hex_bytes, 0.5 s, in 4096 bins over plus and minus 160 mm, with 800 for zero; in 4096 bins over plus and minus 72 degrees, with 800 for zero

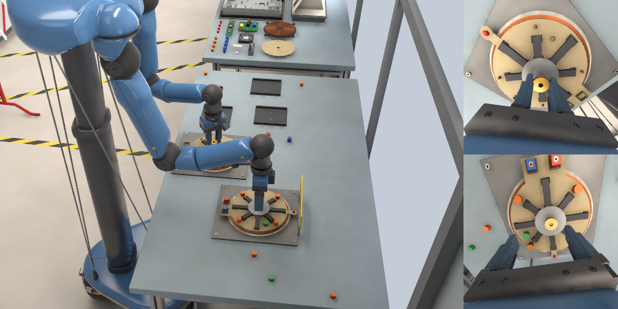R 92 1204 1187, 0 100 0, 10 0 100, 86. L -71 1243 1532, 0 100 0, -92 0 -39, 29. Base. Camera 2174, 0 65 76, 100 0 0

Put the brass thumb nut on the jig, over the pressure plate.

8008008008008008001568137E8836800800800FF4800800800
